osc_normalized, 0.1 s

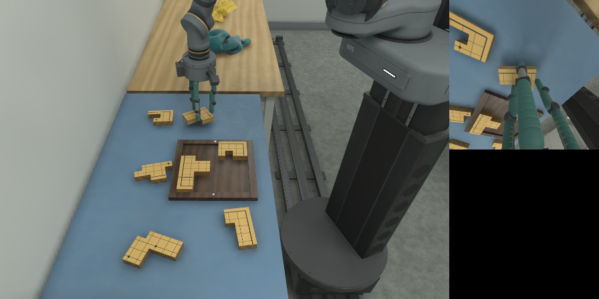R 448 -316 48, 0 -1 -100, -59 -80 0, 53. Base. Camera 713 562 694, -27 -69 -67, -93 37 1

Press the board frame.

[0.028, 0.075, 0.014, 0.005, 0.011, 0.185, 0.32, 0.000, 0.000, 0.000]
